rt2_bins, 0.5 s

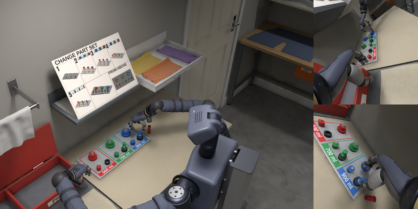R 553 -250 99, 1 0 -100, 96 28 1, 42, tips 15 18 125, 24 75 126, 6 75 126, -10 41 66, -22 39 60. L 573 213 117, 4 -25 -97, -15 95 -26, 50, tips 15 -14 124, 23 -79 125, 6 -80 125, -10 -40 66, -21 -39 59. Base. Camera -209 986 1431, 36 -70 -62, -87 -49 4

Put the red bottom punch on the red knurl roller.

0 115 58 121 128 130 107 143 128 128 128 128 128 128 128 128 128 128 128 128 128 128 128 128 128 128 128 128 128 121 128 128 128 128 128 128 128 128 128 128 128 128 128 128 128 128 128 128
